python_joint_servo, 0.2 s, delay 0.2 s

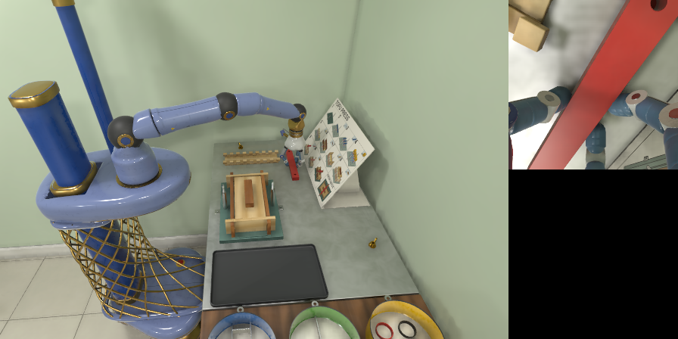R joints -12 78 21 39 -23 65 28, 670 209 16, 1 0 -100, 100 -2 1, 30, tips 0 -29 147, 17 12 144, -15 12 145. Torso joints 574. Base. Camera 420 -879 817, 5 80 -60, 100 -8 -2
arm.servo_j([-0.209, 1.363, 0.372, 0.679, -0.400, 1.139, 0.486])
arm.gripper.move(0.030)
arm.move_thumb(0.000, -0.029, 0.147)
arm.move_index(0.017, 0.012, 0.144)
arm.move_middle(-0.015, 0.012, 0.145)
torso.move(0.574)
base.move(0.000, 0.000, 0.000)

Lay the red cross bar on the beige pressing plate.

arm.servo_j([-0.191, 1.256, 0.371, 0.769, -0.384, 1.160, 0.510])
arm.gripper.move(0.015)
arm.move_thumb(0.000, -0.018, 0.143)
arm.move_index(0.018, 0.005, 0.143)
arm.move_middle(-0.014, 0.003, 0.143)
